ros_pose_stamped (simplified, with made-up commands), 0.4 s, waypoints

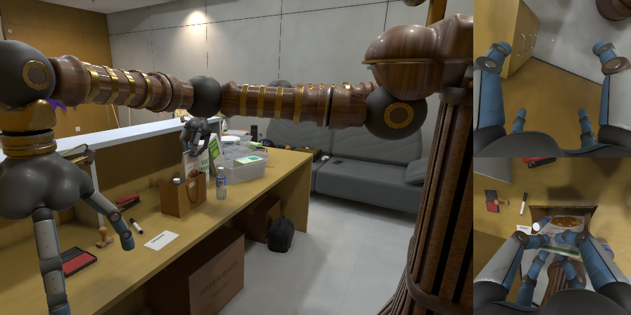R 934 -20 281, 11 38 -92, -64 -68 -36, 20, tips 0 -19 178, 21 -1 179, -1 20 179, -20 0 179. L 483 803 361, 2 1 -100, -38 -93 -1, 195, tips 0 110 179, 110 0 179, 0 -110 179, -110 0 179. Camera 47 962 643, 51 -81 -28, -84 -54 0
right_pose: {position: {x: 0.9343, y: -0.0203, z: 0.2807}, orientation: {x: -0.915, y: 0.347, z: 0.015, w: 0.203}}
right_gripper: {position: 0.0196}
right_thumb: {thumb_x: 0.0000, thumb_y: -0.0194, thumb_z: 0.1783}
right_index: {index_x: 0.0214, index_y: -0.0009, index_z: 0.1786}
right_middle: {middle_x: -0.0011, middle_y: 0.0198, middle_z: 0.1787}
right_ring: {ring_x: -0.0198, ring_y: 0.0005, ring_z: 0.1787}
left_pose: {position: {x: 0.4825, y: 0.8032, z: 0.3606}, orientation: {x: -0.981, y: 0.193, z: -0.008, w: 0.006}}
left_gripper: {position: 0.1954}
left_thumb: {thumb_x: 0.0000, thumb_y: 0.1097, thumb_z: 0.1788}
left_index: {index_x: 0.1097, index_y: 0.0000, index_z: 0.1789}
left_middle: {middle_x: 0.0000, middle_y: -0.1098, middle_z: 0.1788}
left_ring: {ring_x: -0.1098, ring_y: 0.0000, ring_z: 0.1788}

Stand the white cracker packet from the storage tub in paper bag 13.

right_pose: {position: {x: 0.9305, y: -0.0235, z: 0.2254}, orientation: {x: -0.915, y: 0.348, z: 0.013, w: 0.203}}
right_gripper: {position: 0.0045}
right_thumb: {thumb_x: 0.0000, thumb_y: -0.0181, thumb_z: 0.1775}
right_index: {index_x: 0.0183, index_y: 0.0001, index_z: 0.1774}
right_middle: {middle_x: 0.0005, middle_y: 0.0164, middle_z: 0.1774}
right_ring: {ring_x: -0.0172, ring_y: -0.0015, ring_z: 0.1775}
left_pose: {position: {x: 0.4822, y: 0.8036, z: 0.3605}, orientation: {x: -0.981, y: 0.193, z: -0.008, w: 0.006}}
